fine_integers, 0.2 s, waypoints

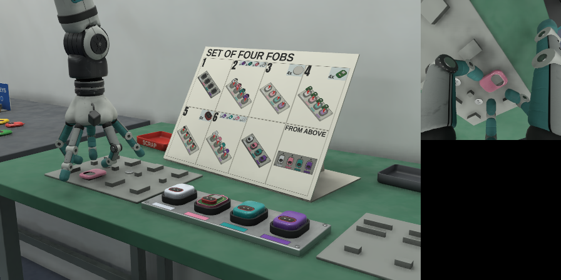R 459 -109 837, 1 0 -100, 28 96 1, 50, tips 0 -33 133, 102 -33 138, 19 27 133, -19 27 134, -102 -33 138. Base. Camera -388 -700 1138, 90 35 -24, 36 -93 -1
45935,-10867,83743,4430,31050,82,4981,0,-3312,13349,10234,-3343,13808,1934,2663,13330,-1876,2677,13358,-10189,-3350,13824,0,0,0

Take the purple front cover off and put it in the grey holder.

44628,-14880,85367,4443,31078,97,4878,0,-3220,13253,10912,-3555,13279,1948,2667,13322,-1876,2627,13262,-11046,-3601,13114,-21,1,1
